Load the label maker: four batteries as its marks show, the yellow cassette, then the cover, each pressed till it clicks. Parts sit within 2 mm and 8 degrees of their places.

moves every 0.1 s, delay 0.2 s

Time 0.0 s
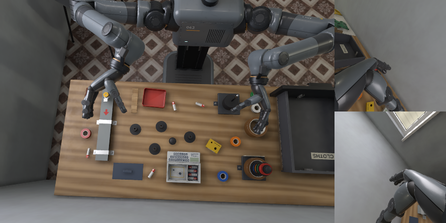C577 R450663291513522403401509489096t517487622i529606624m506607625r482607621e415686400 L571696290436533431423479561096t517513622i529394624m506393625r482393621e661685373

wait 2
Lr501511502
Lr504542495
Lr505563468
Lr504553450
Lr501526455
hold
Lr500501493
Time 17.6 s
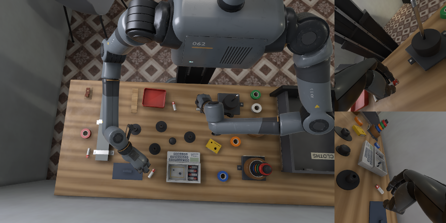C577 R469762247499592460582478447024t517526624i525567625m506567624r487540567e445697360 L542764318484596478509480403008t516465623i525441625m506441624r487458557e625676289

L498493477502473515500
L497494478504473515500
L497495478506473515500
L497496477508473514500
L497498477509473513500
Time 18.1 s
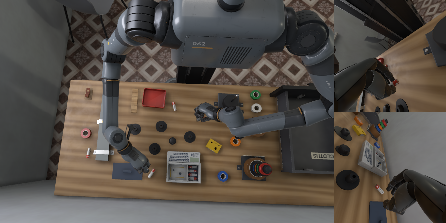C577 R469762247499592460582478447024t517526624i525567625m506567624r487540567e445697360 L539759305473591469560491421008t516465623i525441625m506441624r487458557e642673302

L497499477510473513500
L498499477512473512500
L498500477514474511500
L496500478514474510500
L495500478515474508500
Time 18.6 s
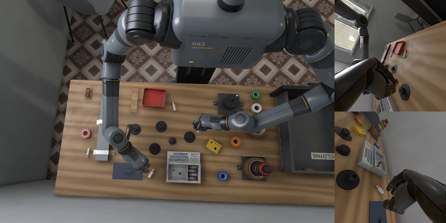C577 R469762247499592460582478447024t517526624i525567625m506567624r487540567e445697360 L538757292467590471590521462008t516465623i525441625m506441624r487458557e647678318

L496501477517474507500
L495501477518475506500
L495501477518475504500
L495500477518475502500
L495500477519476501500
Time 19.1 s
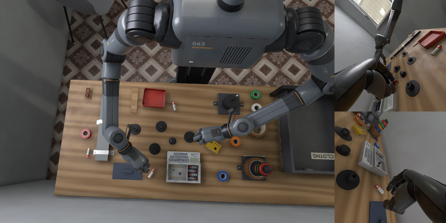C577 R469762247499592460582478447024t517526624i525567625m506567624r487540567e445697360 L536757280466593483592537516008t516465623i525441625m506441624r487458557e645684325

L495501476520477500500
L496502476520477498500
L496502476521477495500
L496503476521478494500
L496504476521479492500
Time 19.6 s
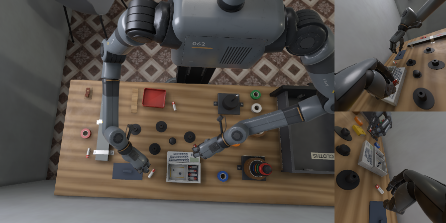C577 R469762247498592460582479447024t517526624i525567625m506567624r487540567e445697360 L533758268469595503573521565008t516465623i525441625m506441624r487458557e641676304

L495505476522480490500
L495506475522481488500e458465454
L496507475522482487500e451463458
L496507475520484486500t504481493r500499500
L496507477518487487500e446475475
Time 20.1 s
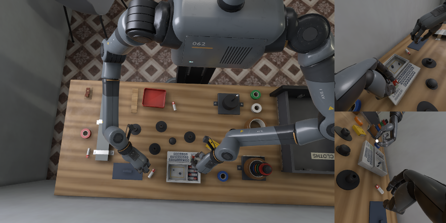C577 R469762247498592460582479447024t517526624i525567625m506567624r487540567e445697360 L531761256478592532542479588008t516465623i525441625m506441624r487458556e624661279

L496506483513490490500e463490488
L498504491509494493500e479500496
L500502497505497496500
hold
L500500499
